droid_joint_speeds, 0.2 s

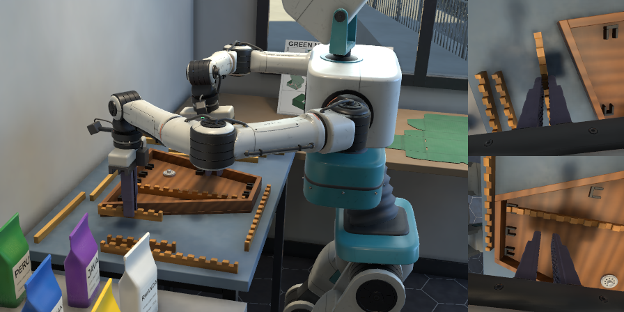R joints 89 6 -82 92 -83 98 0, 369 40 933, -13 0 -99, 99 -5 -13, 18. L joints 92 40 -92 83 -88 89 -139, 533 231 899, 0 0 -100, -4 -100 0, 9. Torso joints 327. Base. Camera 91 1547 1617, 14 -91 -39, -99 -16 2

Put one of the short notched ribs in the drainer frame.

[-0.10, -0.38, 0.01, 0.20, 0.03, -0.10, 0.58, 0.86, 0.17, -0.36, 0.04, -0.15, 0.22, 0.24, 0.21, 1.00, 0.023, 0.000, 0.000, 0.00]
